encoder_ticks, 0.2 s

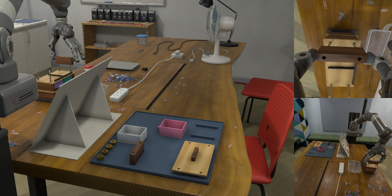R joints -24 58 -22 55 -6 85 73, 756 181 186, -2 -1 -100, -2 -100 1, 94, tips 0 -62 176, 30 96 176, 0 56 178, -30 94 176. Torso joints 751. Base. Camera -765 -787 609, 89 30 -35, 32 -95 0
1769,2709,1802,2669,1984,3015,2874,94,0,-62,176,30,96,176,0,56,178,-30,94,176,751,0,0,2048

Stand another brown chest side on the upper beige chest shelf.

1770,2721,1805,2675,1994,2993,2881,80,0,-48,176,30,95,176,0,36,176,-30,94,176,751,0,0,2048
